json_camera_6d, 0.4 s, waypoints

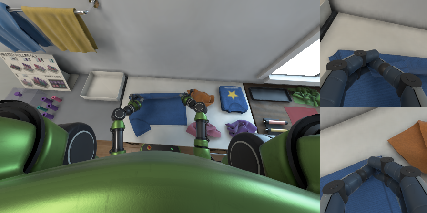R 199 -97 879, 4 -41 91, 96 27 8, 0, tips 0 -5 145, 12 0 145, -12 5 148. L -160 -75 799, 5 -56 83, 100 -2 -7, 0, tips 0 2 146, 12 -1 145, -12 -9 148. Base. Head 3 66. Camera 1600, 0 -41 -91
{"right": {"position": [0.199, -0.097, 0.879], "rotation": [0.282, -0.868, -0.408, 0.959, 0.273, 0.083], "gripper": 0.000, "thumb": [0.000, -0.005, 0.145], "index": [0.012, 0.000, 0.145], "middle": [-0.012, 0.005, 0.148]}, "left": {"position": [-0.160, -0.075, 0.799], "rotation": [-0.055, -0.827, -0.560, 0.997, -0.018, -0.072], "gripper": 0.000, "thumb": [0.000, 0.002, 0.146], "index": [0.012, -0.001, 0.145], "middle": [-0.012, -0.009, 0.148]}, "base": [0.000, 0.000, 0.000], "head": [0.049, 1.151]}

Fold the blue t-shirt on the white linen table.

{"right": {"position": [0.199, -0.078, 0.886], "rotation": [0.184, -0.826, -0.532, 0.982, 0.181, 0.058], "gripper": 0.000, "thumb": [0.000, 0.021, 0.130], "index": [0.012, -0.014, 0.136], "middle": [-0.012, -0.018, 0.135]}, "left": {"position": [-0.161, -0.021, 0.825], "rotation": [-0.062, -0.792, -0.608, 0.997, -0.016, -0.080], "gripper": 0.000, "thumb": [0.000, -0.024, 0.130], "index": [0.012, 0.015, 0.136], "middle": [-0.012, 0.016, 0.136]}, "base": [-0.001, 0.000, 0.000], "head": [0.049, 1.151]}
